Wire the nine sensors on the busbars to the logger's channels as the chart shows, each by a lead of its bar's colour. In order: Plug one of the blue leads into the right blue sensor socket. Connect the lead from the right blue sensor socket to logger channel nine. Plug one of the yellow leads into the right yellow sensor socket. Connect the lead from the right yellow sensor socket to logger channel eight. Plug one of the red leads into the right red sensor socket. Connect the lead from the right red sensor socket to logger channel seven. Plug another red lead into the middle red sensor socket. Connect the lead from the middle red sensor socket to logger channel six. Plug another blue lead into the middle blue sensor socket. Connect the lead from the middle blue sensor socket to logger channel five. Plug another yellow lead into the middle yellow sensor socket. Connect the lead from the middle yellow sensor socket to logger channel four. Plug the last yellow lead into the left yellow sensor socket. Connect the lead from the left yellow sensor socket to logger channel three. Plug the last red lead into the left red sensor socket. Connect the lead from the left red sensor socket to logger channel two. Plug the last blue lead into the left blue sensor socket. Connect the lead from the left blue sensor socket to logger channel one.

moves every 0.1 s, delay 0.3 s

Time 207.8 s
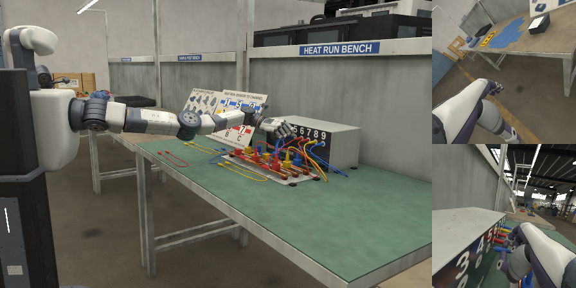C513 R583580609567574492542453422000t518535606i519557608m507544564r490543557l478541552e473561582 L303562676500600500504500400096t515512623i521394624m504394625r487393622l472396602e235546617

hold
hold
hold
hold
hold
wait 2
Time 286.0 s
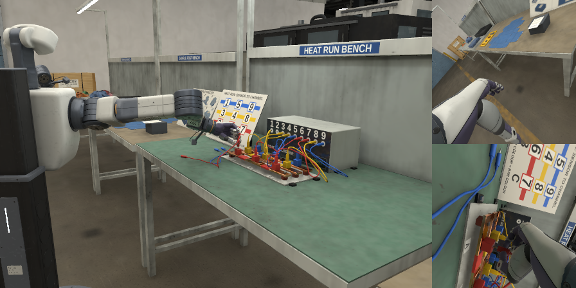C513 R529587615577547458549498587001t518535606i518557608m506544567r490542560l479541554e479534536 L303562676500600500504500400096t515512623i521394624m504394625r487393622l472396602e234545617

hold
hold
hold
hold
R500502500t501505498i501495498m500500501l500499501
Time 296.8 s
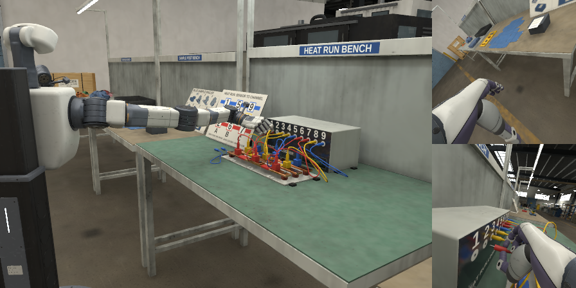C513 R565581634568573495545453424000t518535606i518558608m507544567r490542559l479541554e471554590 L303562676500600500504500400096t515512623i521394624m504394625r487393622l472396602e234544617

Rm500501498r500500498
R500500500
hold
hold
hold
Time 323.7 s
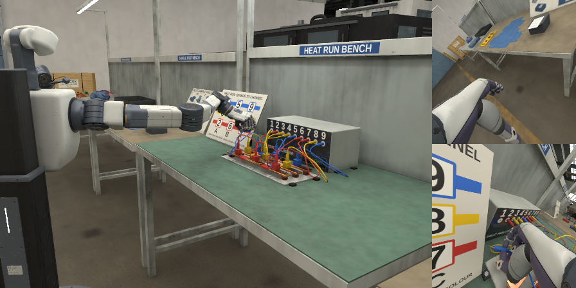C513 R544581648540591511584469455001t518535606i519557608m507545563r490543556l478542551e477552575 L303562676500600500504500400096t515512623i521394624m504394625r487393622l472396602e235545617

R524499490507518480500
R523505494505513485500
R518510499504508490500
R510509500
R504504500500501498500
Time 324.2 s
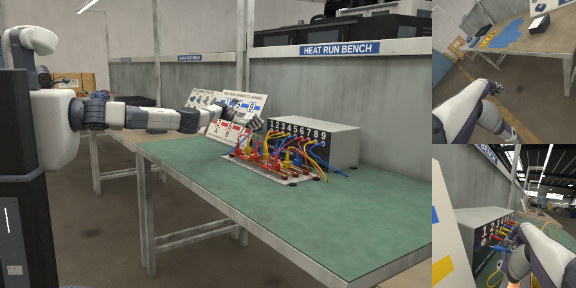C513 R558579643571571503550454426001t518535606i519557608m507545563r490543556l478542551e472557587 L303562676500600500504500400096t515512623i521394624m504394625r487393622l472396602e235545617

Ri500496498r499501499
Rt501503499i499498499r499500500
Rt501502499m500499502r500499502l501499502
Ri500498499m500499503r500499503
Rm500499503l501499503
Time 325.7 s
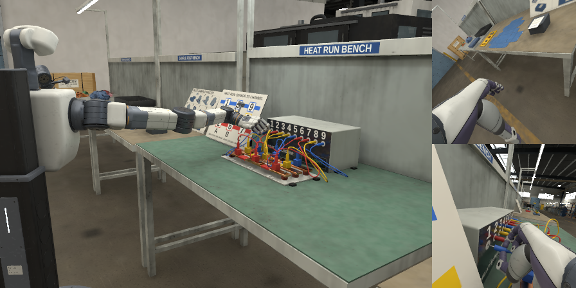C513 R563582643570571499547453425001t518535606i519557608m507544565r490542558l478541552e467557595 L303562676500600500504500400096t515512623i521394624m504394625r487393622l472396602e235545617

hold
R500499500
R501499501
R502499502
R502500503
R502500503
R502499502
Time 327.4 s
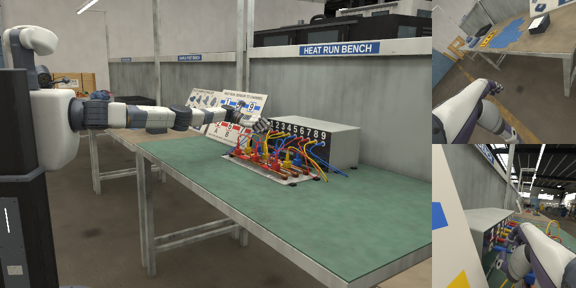C513 R564580645570571499547453425001t518535606i518557608m507545564r490543557l478541551e464556601 L303562676500600500504500400096t515512623i521394624m504394625r487393622l472396602e235545617

R505502502505495493500t501512494i502488493
R505502503505495492500t502515492i503486491
R505502505505496494500t503517490i503483489
R504502505504497498500t503519488i499481487
R504502504504499501500t504521486i503478485
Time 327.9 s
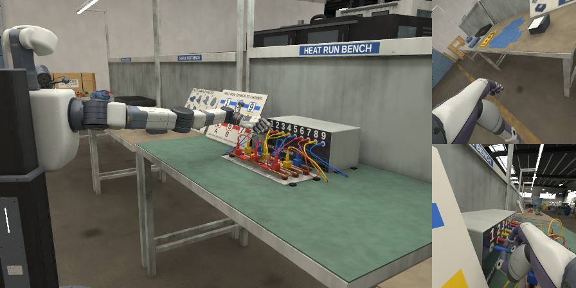C513 R565580645575566505546453425000t517536606i522557608m507545563r490543556l478541551e468558595 L303562676500600500504500400096t515512623i521394624m504394625r487393622l472396602e235545617

R505502503505499502500t505524484i506476482
R505502504505499503500
R504503504506499504500
R505503504506500504500
R505503504506500504500
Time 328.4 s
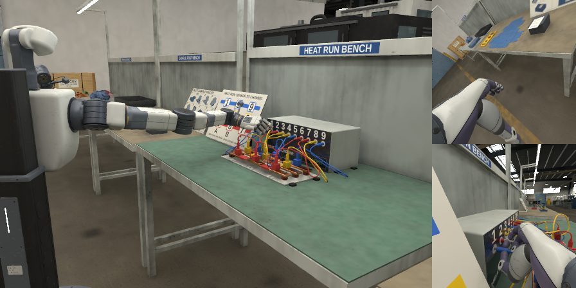C513 R566580646576563513547458422000t515537606i518558609m507545563r490543556l478541551e468558594 L303562675500600500504500400096t515512623i521394624m504394625r487393622l472396602e234545617

R505502504505499503500
R505503504504499503500
R505503503503499502500
hold
R504503504
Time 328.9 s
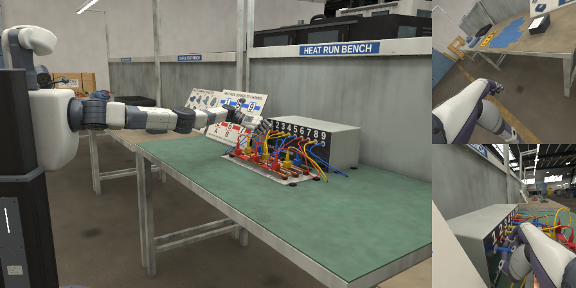C513 R566580647573566519549469419000t515537605i518558609m507545563r490543556l478541551e469557593 L303562675500600500504500400096t515512623i521394624m504394625r487393622l472396602e235545617

hold
hold
hold
hold
R504503505
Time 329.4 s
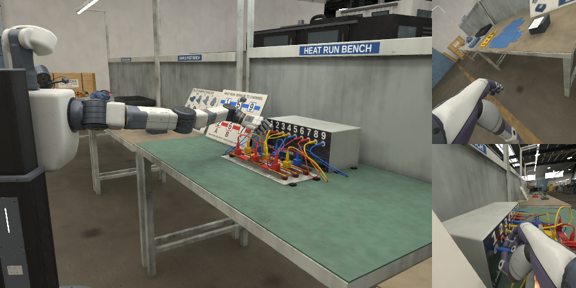C513 R566580647572567520550471418000t515537605i518558609m507545563r490543556l478541551e469557593 L303562675500600500504500400096t515512623i521394624m504394625r487393622l472396602e235545617

R504503505499499500500
R504503505496499498500
R504504505493499496500
R504504505491499495500
hold
R503503503500499500500
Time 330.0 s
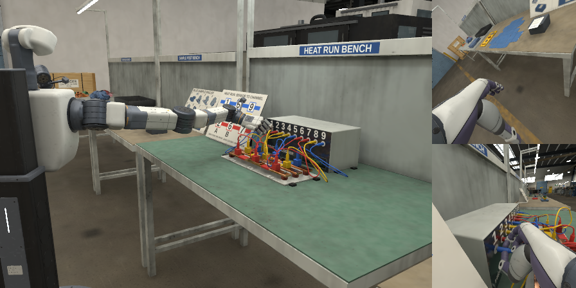C513 R567580647574565517549466420000t515537605i518558609m507545563r490543556l478541551e468557595 L303562675500600500504500400096t515512623i521394624m504394625r487393622l472396602e235545617

R503503503505499503500
R504502504508499506500
R503502504509500506500
R503502504509499506500
R504503505506499504500
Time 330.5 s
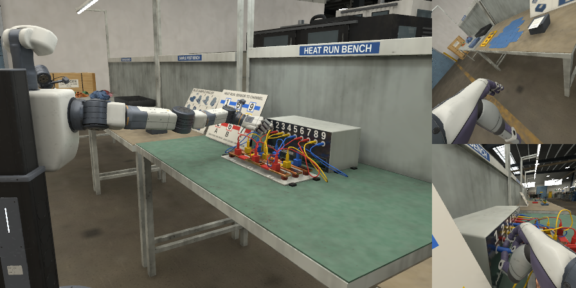C513 R567580647573566518549467419000t515537605i518558609m507545563r490543556l478541551e467557596 L303562675500600500504500400096t515512623i521394624m504394625r487393622l472396602e235545617

R504503505500499500500
R504503505496499497500
R504504505494499497500
R504503504495499497500
R504503504
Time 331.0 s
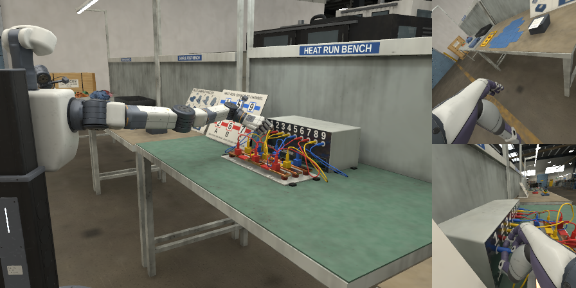C513 R567580648571567522550474417000t515537605i518558609m507545563r490543556l478541551e468556595 L303562675500600500504500400096t515512623i521394624m504394625r487393622l472396602e234545617

hold
hold
R502503501
Re502505495
R502503501499499501500e499507502
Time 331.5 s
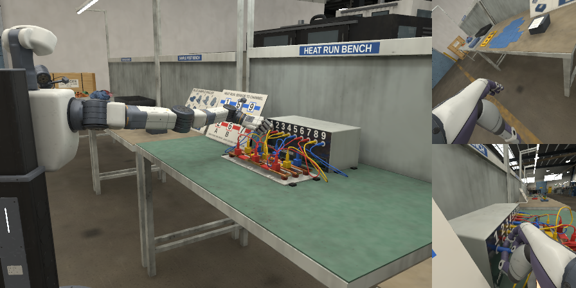C513 R567580648573566518549468419000t515537605i518558609m507545563r490543556l478541551e467557597 L303562675500600500504500400096t515512623i521394624m504394625r487393622l472396602e235545617

Re496508506
R502503502
Re495508505
hold
Re495508506
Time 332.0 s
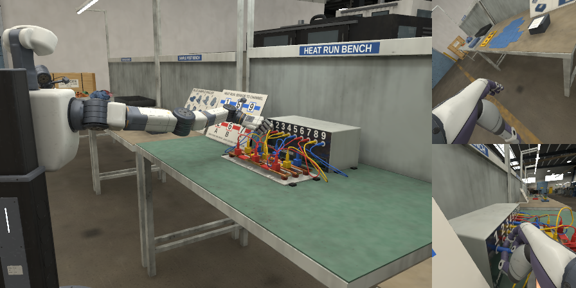C513 R567580648573566518550468419000t515537605i518558609m507545563r490543556l478541551e467560596 L303562676500600500504500400096t515512623i521394624m504394625r487393622l472396602e235545617

hold
Re494507507
Re493507507
Re493506508
Re494504507
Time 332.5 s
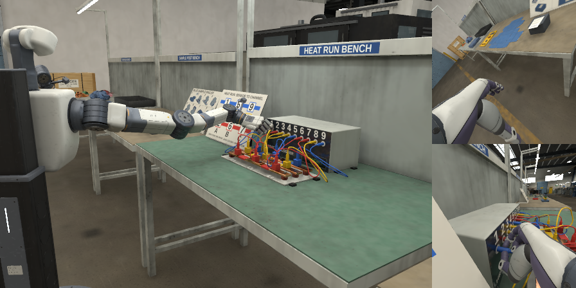C513 R567580648573566518550468419000t515537605i518558609m507545563r490543556l478541551e465563598 L303562676500600500504500400096t515512623i521394624m504394625r487393622l472396602e235545617

Re494504507
Re494503508
Re493503508
Re493502508
Re493501508
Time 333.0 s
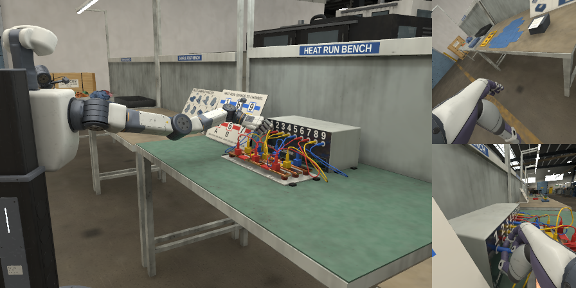C513 R567580648573566518550468419000t515537606i518558609m507545563r490543556l478541551e462566601 L303562676500600500504500400096t515512623i521394624m504394625r487393622l472396602e235545617

Re493500509
Re493499509
Rr500501499
R501503501t505519488i505480485m500499501r500500501l500500501e495502505
R499503500t504508495i502491493m500498506r500497503l501498503e495507503
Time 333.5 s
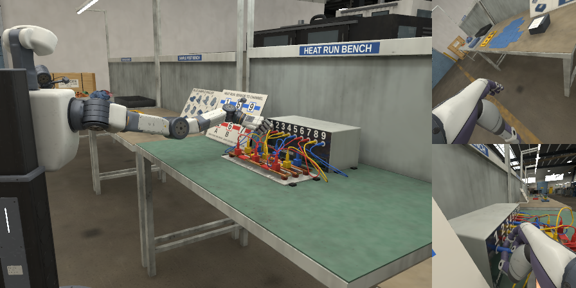C513 R567580648573566518550468419000t515537606i518558609m507545563r490543556l478541551e458568605 L303562676500600500504500400096t515512623i521394624m504394625r487393622l472396602e235545617

Rt503497501i500502498m500500508r500498508l501498507
R499502500t502495501i500504499m499501507r500499505l500499504
Rt501494502i499505500m500500502r500500505l500500502
R500500500m500500503r500500504l500500502
R493491499t500499500i500501500m500500503r499500505
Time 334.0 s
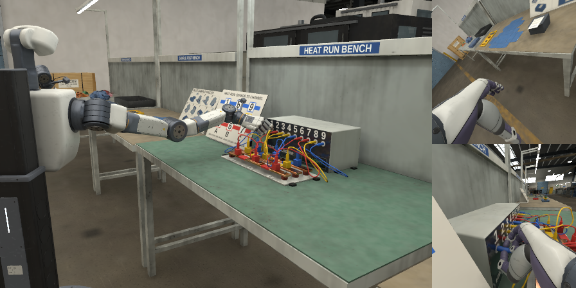C513 R567581648572566519550468419002t518535606i518560608m506545570r490541562l479539557e456569606 L303562676500600500504500400096t515512623i521394624m504394625r487393622l472396602e235545617

R484479497m500500504r499500505
R473469494r500500503l501500501
R467465490i500499500m500499501r500500499
R464465486
R464467482r500500498l500500501
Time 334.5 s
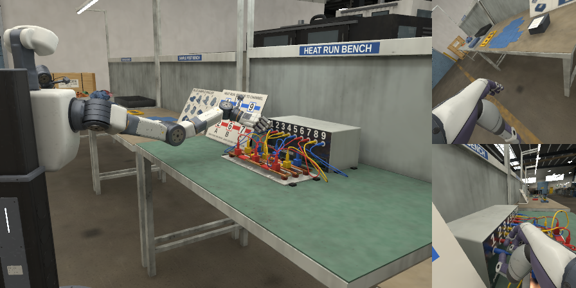C513 R561574646572567519550468420007t518532606i518563608m506544575r490540568l478539559e453576606 L303562676500600500504500400096t515512623i521394624m504394625r487393622l472396602e235545617

R463469479
R463470479
R465472480
R469475482
R475480485
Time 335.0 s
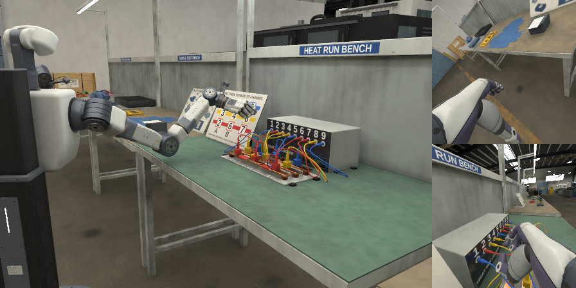C513 R542557637572566519550468420006t518532606i518562608m506543575r490540566l479539560e445587606 L303562676500600500504500400096t515512623i521394624m504394625r487393622l472396602e235545617

R480484488
R488490493
R495495497
hold
hold
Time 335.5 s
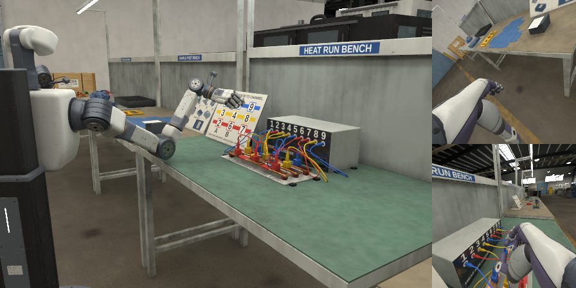C513 R530547630572566519550468420006t518532606i518562608m506543575r490540566l479539560e442589607 L303562676500600500504500400096t515512623i521394624m504394625r487393622l472396602e235545617

hold
hold
hold
hold
hold
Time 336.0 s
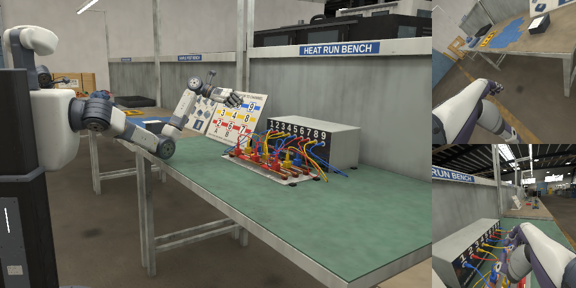C513 R529547630572567519550468419006t518532606i518562608m506543575r490540566l479539560e442589607 L303562676500600500504500400096t515512623i521394624m504394625r487393622l472396602e235545617

hold
hold
hold
hold
hold
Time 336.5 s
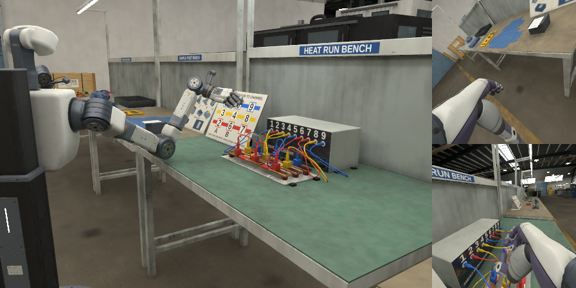C513 R530547630572567519550468419006t518532606i518562608m506543575r490540566l479539560e442589607 L303562676500600500504500400096t515512623i521394624m504394625r487393622l472396602e235545617

done
